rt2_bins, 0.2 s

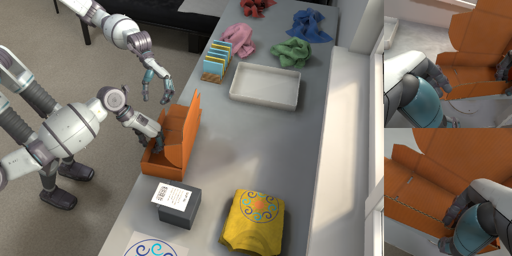R 654 -104 776, -1 0 -100, 100 -2 -1, 22, tips 22 37 153, 30 81 154, 6 77 154. L 584 112 797, 5 -71 -70, -100 -7 0, 52, tips 21 -22 153, 30 -94 154, 6 -94 154. Base. Camera 1067 -850 1830, -21 63 -75, 95 32 0

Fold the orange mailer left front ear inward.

0 128 128 128 128 128 128 223 127 129 128 128 127 128 128 126 128 128 126 124 128 128 128 144 128 128 128 128 128 128 128 128 128 128 128 128
